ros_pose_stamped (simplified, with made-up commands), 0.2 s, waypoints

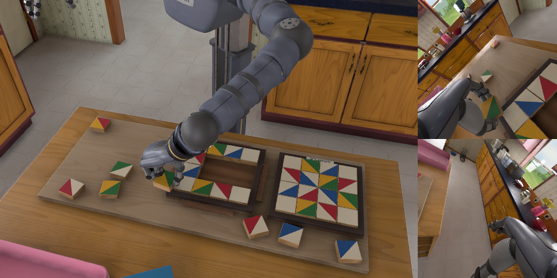R 484 -157 263, 0 0 -100, 100 0 0, 96, tips 15 -12 123, 21 106 124, 4 106 125, -13 107 122, -28 104 102. L 549 455 81, 0 0 -100, -36 93 1, 40, tips 15 -18 124, 24 -74 126, 7 -74 126, -10 -41 57, -21 -40 52. Base. Camera 873 974 754, -49 -55 -68, -75 67 0
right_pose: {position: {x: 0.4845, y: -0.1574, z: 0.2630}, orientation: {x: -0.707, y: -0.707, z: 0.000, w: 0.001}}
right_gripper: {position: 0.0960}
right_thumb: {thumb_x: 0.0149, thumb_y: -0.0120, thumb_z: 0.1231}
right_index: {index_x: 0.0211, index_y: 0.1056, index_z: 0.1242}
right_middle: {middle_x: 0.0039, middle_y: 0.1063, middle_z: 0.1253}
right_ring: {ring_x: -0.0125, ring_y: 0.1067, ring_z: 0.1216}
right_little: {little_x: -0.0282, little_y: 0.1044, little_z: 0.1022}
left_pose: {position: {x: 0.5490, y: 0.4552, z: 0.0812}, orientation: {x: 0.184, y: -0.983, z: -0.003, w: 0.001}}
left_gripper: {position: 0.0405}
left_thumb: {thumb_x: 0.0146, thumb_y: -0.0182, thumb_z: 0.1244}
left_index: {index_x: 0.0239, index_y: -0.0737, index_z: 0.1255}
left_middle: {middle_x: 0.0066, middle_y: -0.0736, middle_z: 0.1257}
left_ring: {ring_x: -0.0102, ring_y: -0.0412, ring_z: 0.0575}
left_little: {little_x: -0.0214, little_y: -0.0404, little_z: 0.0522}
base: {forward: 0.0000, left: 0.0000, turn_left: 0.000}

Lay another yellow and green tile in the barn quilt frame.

right_pose: {position: {x: 0.4842, y: -0.1575, z: 0.2631}, orientation: {x: -0.708, y: -0.707, z: 0.000, w: 0.000}}
left_pose: {position: {x: 0.5048, y: 0.4835, z: 0.0817}, orientation: {x: 0.210, y: -0.978, z: -0.003, w: 0.000}}
left_gripper: {position: 0.0258}
left_thumb: {thumb_x: 0.0151, thumb_y: -0.0266, thumb_z: 0.1229}
left_index: {index_x: 0.0233, index_y: -0.0692, index_z: 0.1245}
left_middle: {middle_x: 0.0066, middle_y: -0.0691, middle_z: 0.1245}
left_ring: {ring_x: -0.0103, ring_y: -0.0418, ring_z: 0.0564}
left_little: {little_x: -0.0214, little_y: -0.0413, little_z: 0.0514}
